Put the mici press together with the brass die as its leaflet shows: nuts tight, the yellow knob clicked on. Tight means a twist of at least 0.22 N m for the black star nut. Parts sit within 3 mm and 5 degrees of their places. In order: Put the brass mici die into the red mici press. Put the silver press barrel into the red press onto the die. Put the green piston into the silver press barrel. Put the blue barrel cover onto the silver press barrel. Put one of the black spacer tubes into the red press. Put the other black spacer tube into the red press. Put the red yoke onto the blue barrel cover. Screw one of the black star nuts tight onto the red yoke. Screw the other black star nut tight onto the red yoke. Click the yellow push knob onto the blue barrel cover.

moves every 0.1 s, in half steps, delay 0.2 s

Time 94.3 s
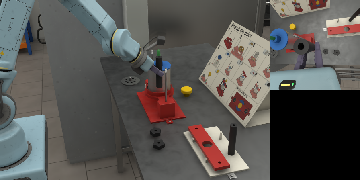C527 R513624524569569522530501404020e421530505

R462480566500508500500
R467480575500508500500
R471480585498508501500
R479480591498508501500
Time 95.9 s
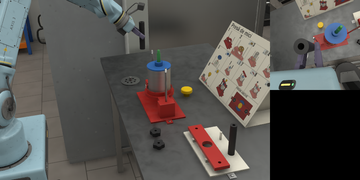C527 R503614583572569509512500401020e409542534

R500500500
hold
hold
hold
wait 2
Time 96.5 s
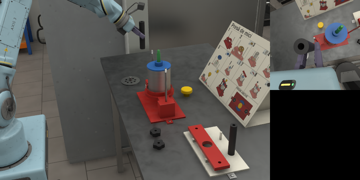C527 R503614583572569508511500401020e409542534

R516500501
R534498502e535506493
R542500503e546508491
R540500503500500497500e541510491
R525506503e528508497
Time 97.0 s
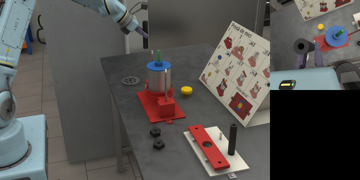C527 R509614583572569508511500401020e415543533

R514512502e517506500
R504516499
R500520500
R498520501
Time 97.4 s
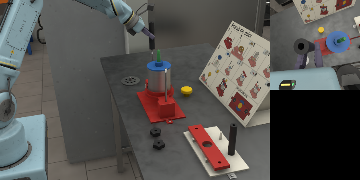C527 R513616584573568508511500401020e420545533

R498520501
R500518500
R500518500
R500512500
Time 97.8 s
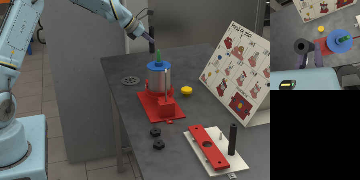C527 R513620584573568508511500401020e420547535

hold
hold
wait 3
R500522500
R500544500
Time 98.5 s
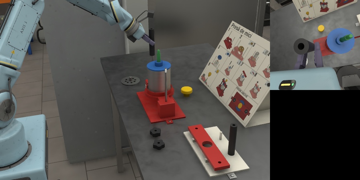C527 R513622584573568508511500401020e420547535

R500566500
R500574500
R500580500
R500576500
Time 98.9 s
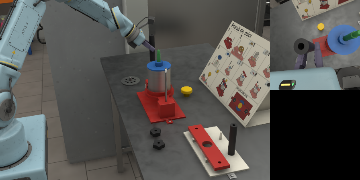C527 R513632584572568508511500401020e419554543

R500562500
R500550500
R500534500
R500520500
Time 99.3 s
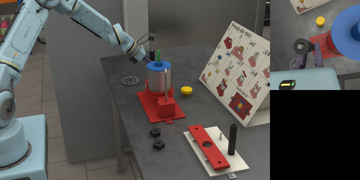C527 R513647584573568508511500401020e418563551

R500510500
hold
hold
R500502500
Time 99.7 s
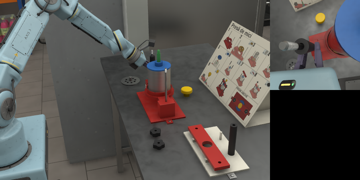C527 R513651584573568508511500401020e417566553

R500502500498500501516
hold
R500500500
hold
R499498498
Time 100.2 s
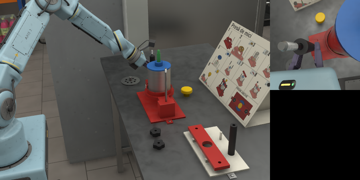C527 R513651584572569507511499401036e418565553

R496494495
R490486493
R482478493
R476472495
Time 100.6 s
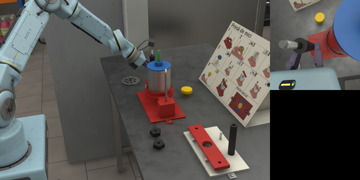C527 R512650583572569507511499401036e417564552

R478474497
R483478498
R490488497
hold
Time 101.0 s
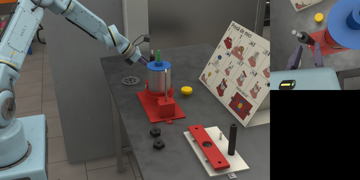C527 R507644582572569508511499401036e413559549

hold
hold
R486502481500498500504
R471504459
R462504433
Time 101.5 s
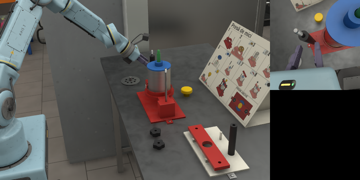C527 R507644581572569508511499401036e411558549

R464508412
R472510401500498500500
R485510394
R500510390500498500500e496530521
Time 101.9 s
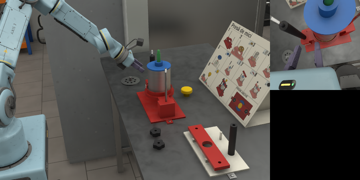C527 R499645566572569509512500401040e396561555

R511510392
R521512392
R529512393500498500500
R538512394
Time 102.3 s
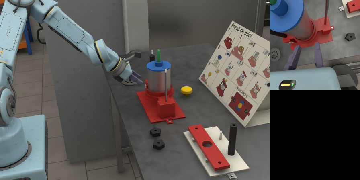C527 R499647542572569510514500401040e400567559

R541510399
R544510399500498500500
R548510401
R553512405500498500500
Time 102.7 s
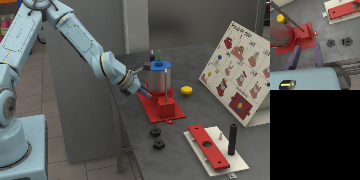C527 R507649519572569511515500401040e420570555

R558512408
R564510409500498500500
R566508415e591520441
R574508419500498500500
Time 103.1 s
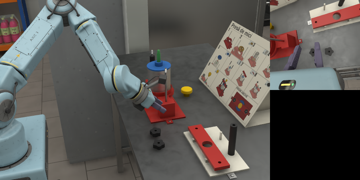C527 R519652499572569512516500401040e442572544

R579510425
R587508432500498500500
R589508442
R595508453e558538444
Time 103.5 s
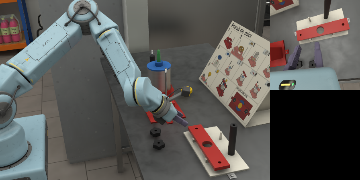C527 R536654482571569513518500402040e460578530

R593506464502498499500e550540450
R574502479e539532458
R553500487e523524475
R529500498e512514489
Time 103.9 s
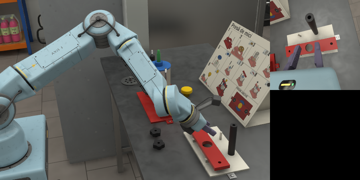C527 R556656472571569514519500402040e471585518

hold
R501498502
hold
hold
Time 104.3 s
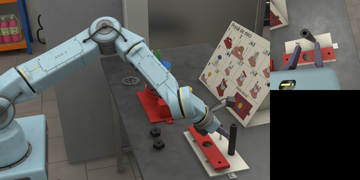C527 R561656471571569514519500402040e472587517

hold
R511516504
R523532507
R532540509
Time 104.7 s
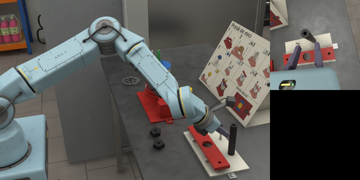C527 R562657472571569514519500402040e473588517

R532540509
R524532509
R517522510
R508510507
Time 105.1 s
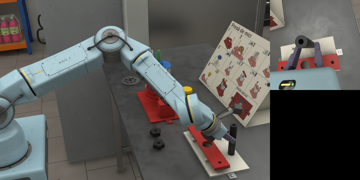C527 R568665473571569514519500402040e476596515

hold
hold
R500500500500500500460
hold
R500500500
